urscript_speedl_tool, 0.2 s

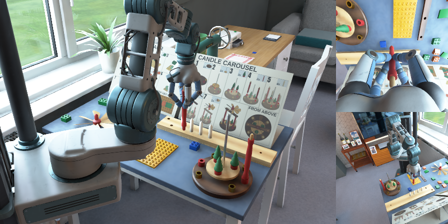R 63 568 1066, 1 100 1, -18 0 98, 11, tips 0 -15 156, 15 0 157, 0 14 157, -15 0 156. Base. Camera 757, 0 50 87, 100 0 0

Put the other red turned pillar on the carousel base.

speedl(in_tool([-0.041, -0.223, -0.008, 0.00, 0.00, 0.00]), a=5)
rq_move(255)
set_thumb([0.000, 0.000, 0.000])
set_index([0.000, 0.000, 0.000])
set_middle([0.000, 0.000, 0.000])
set_ring([0.000, 0.000, 0.000])
set_base([0.000, 0.000, 0.00])
